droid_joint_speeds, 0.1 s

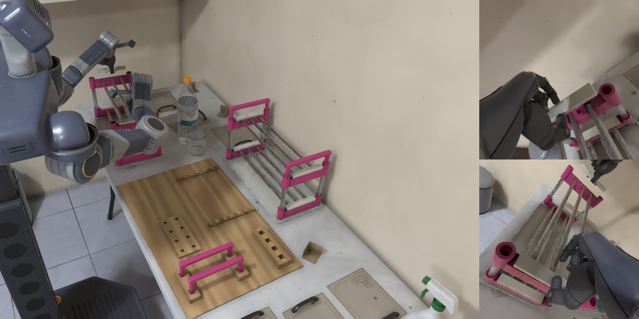R joints -37 73 -64 38 70 -56 -19, 393 354 947, 0 0 -100, 6 100 0, 15, tips 17 26 105, 18 68 108, 6 43 74, -10 40 63, -22 40 58. L joints 72 60 -45 61 5 -80 51, 412 733 977, 0 10 -99, -6 -99 -10, 9, tips 18 -30 107, 18 -63 108, 6 -45 62, -10 -43 56, -22 -42 51. Torso joints 611. Base. Camera -9 -1087 1868, 43 67 -61, 87 -49 6

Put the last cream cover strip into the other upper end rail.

[0.01, -0.16, 0.00, -0.05, -0.03, 0.14, -0.10, 0.84, 0.000, 0.000, 0.000, 0.000, 0.000, 0.000, 0.000, 0.000, 0.000, 0.000, 0.000, 0.000, 0.000, 0.000, 0.000, -0.02, 0.02, 0.00, -0.07, 0.01, 0.04, 0.00, 1.00, 0.000, 0.000, 0.000, 0.000, 0.000, 0.000, 0.000, 0.000, 0.000, 0.000, 0.000, 0.000, 0.000, 0.000, 0.000, -0.001, 0.000, 0.000, 0.00]
